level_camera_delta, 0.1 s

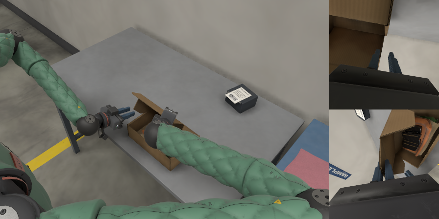R 21 787 725, 19 52 83, -42 81 -41, 7. L -152 901 864, 72 29 63, -65 -5 76, 25. Base. Camera 1052, 0 72 70, 100 -1 0

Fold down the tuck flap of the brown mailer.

R498503500506500494497 L483491510498511511504 B500500500
